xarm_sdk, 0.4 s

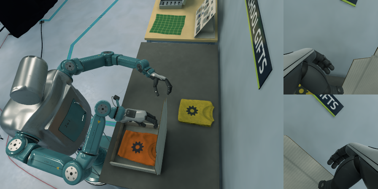R 605 -25 455, 44 0 -90, 90 0 44, 44, tips 15 17 124, 21 77 125, 4 77 125. L 616 255 302, 26 -85 -47, -97 -22 -12, 45, tips 16 -17 125, 21 -77 126, 4 -77 125. Base. Camera 755 -371 1230, -23 53 -82, 97 22 -13
right.set_servo_cartesian([605.3, -25.3, 455.0, 153.7, -0.1, 90.3])
right.set_gripper_position(393)
right.move_thumb(15.2, 17.2, 124.1)
right.move_index(20.9, 76.7, 125.2)
right.move_middle(4.1, 76.6, 125.0)
left.set_servo_cartesian([616.2, 254.6, 302.2, -165.1, -61.0, -90.0])
left.set_gripper_position(402)
left.move_thumb(15.6, -16.7, 124.5)
left.move_index(21.0, -77.1, 125.6)
left.move_middle(4.2, -77.0, 125.2)
base.move(0.0, 0.0, 0.0)

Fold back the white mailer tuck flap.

right.set_servo_cartesian([634.1, -22.5, 457.9, 153.9, 0.0, 90.2])
right.set_gripper_position(396)
right.move_thumb(15.3, 17.2, 124.2)
right.move_index(20.9, 76.2, 125.2)
left.set_servo_cartesian([629.8, 251.0, 310.9, -178.6, -67.5, -76.4])
left.set_gripper_position(399)
left.move_thumb(15.6, -16.4, 124.5)
left.move_index(21.0, -77.3, 125.6)
left.move_middle(4.2, -76.3, 125.2)
base.move(0.0, 0.2, 0.0)
